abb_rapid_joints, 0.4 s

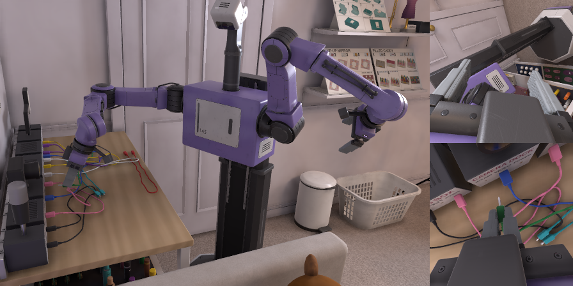R joints 93 49 86 100 -77 -110 132, 573 -268 105, 28 -29 -91, -71 -71 1, 12. L joints 157 -6 -90 124 31 -119 63, 34 437 304, -48 -56 -67, 69 24 -69, 94. Torso joints 686. Base. Camera 1177 722 675, -77 -53 -36, -59 81 5
T_ROB_R: MoveAbsJ [92.7,49.5,85.8,100.4,-76.6,-110.4,131.8], vmax, fine, tool0;
T_ROB_R: g_MoveTo 11.6;
T_ROB_L: MoveAbsJ [156.6,-5.7,-89.8,124.2,30.5,-118.7,62.9], vmax, fine, tool0;
T_ROB_L: g_MoveTo 94.0;
Set_torso [685.9];
Set_base [0.0,0.0,0.0];

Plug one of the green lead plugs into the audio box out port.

T_ROB_R: MoveAbsJ [87.8,31.9,89.0,80.6,-84.0,-100.7,112.8], vmax, fine, tool0;
T_ROB_R: g_MoveTo 0.0;
T_ROB_L: MoveAbsJ [156.6,-5.7,-89.9,124.2,30.6,-118.8,62.9], vmax, fine, tool0;
Set_base [0.1,0.0,0.0];
